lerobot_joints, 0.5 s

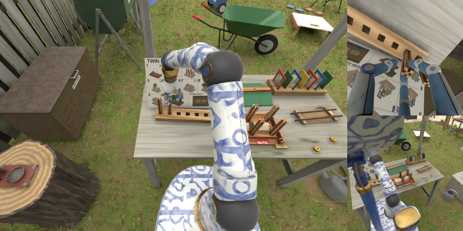R joints -5 46 21 80 -18 56 -58, 585 167 949, 1 0 -100, 6 100 0, 26, tips 0 -28 147, 16 7 147, -16 6 147. Torso joints 579. Base. Head 0 54. Camera 13 151 1593, 59 0 -81, 0 -100 0
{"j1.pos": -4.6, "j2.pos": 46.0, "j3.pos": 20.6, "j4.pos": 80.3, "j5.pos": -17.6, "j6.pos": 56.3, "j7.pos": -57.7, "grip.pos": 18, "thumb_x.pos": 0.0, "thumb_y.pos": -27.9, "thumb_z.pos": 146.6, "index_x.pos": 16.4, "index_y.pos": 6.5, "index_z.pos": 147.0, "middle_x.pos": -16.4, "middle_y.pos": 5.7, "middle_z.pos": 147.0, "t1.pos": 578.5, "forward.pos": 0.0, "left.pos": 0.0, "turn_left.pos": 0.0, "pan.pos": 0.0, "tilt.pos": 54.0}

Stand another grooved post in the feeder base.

{"j1.pos": -4.0, "j2.pos": 43.0, "j3.pos": 21.4, "j4.pos": 79.4, "j5.pos": -16.6, "j6.pos": 60.1, "j7.pos": -58.4, "grip.pos": 8, "thumb_x.pos": 0.0, "thumb_y.pos": -27.9, "thumb_z.pos": 146.7, "index_x.pos": 7.4, "index_y.pos": 5.5, "index_z.pos": 144.1, "middle_x.pos": -6.2, "middle_y.pos": 4.8, "middle_z.pos": 143.6, "t1.pos": 578.5, "forward.pos": -0.1, "left.pos": 0.1, "turn_left.pos": 0.0, "pan.pos": 0.1, "tilt.pos": 54.0}
